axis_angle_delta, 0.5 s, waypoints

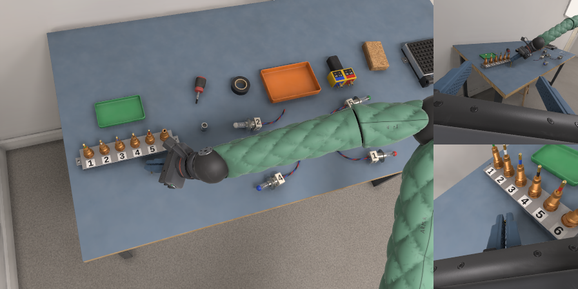R 777 -322 63, 70 30 -65, 40 -92 0, 4. L 755 178 245, 19 -98 -7, -98 -18 -5, 110. Camera 524 -106 998, 15 -38 -91, -79 -60 12

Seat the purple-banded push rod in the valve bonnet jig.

right position: 0.6 -1.7 4.6; rotation: 0.02 0.01 -1.00 6.6; gripper: 0.0
left position: 0.0 0.0 0.0; rotation: -0.41 -0.91 -0.07 0.1
